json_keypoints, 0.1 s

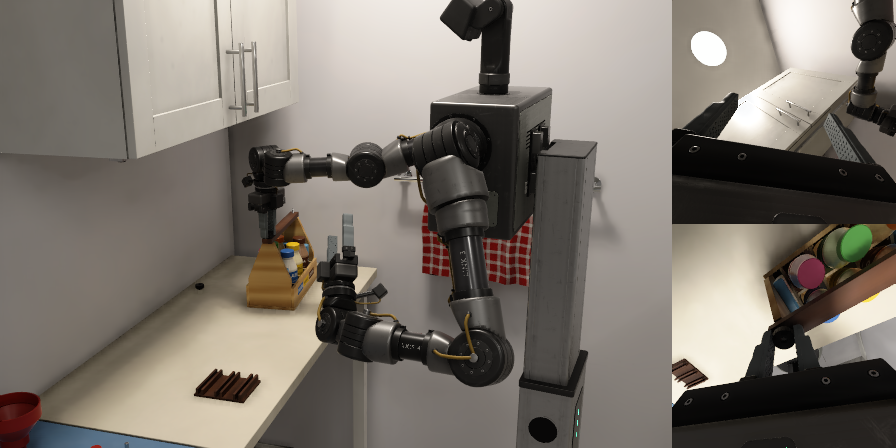R 698 -115 229, 1 -1 -100, -10 -99 0, 25. L 303 241 378, 26 -59 77, 56 -55 -62, 110. Base. Camera -344 1582 824, 42 -86 -28, -90 -44 -1
{"right": {"points": [696.9, -114.4, 349.4, 699.8, -92.7, 229.3, 695.2, -137.4, 229.5]}, "left": {"points": [271.8, 311.0, 285.9, 340.0, 204.8, 337.8, 266.8, 276.5, 417.9]}, "base": [0.0, 0.0, 0.000]}

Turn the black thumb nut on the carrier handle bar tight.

{"right": {"points": [696.2, -114.5, 350.4, 697.8, -105.0, 230.3, 695.6, -125.3, 230.4]}, "left": {"points": [271.1, 310.3, 286.4, 339.3, 204.1, 338.2, 266.1, 275.7, 418.3]}, "base": [-0.1, 0.0, 0.000]}
